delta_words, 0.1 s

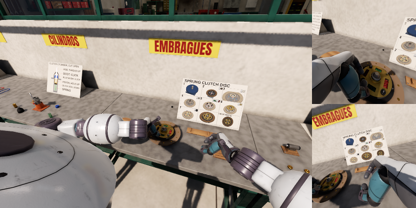R 229 583 472, -57 71 42, 59 0 81, 8, tips 24 38 133, 26 78 136, 8 54 93. L -8 638 624, 51 83 20, 42 -4 -90, 11, tips 25 -36 133, 26 -80 135, 9 -54 93. Base. Camera 704, -1 57 82, 100 2 0

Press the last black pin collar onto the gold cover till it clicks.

R right 0 close 1t500499500i500500500m500500500 L right 3 up 31 away 5 open 1t500501500i500499500m500500500
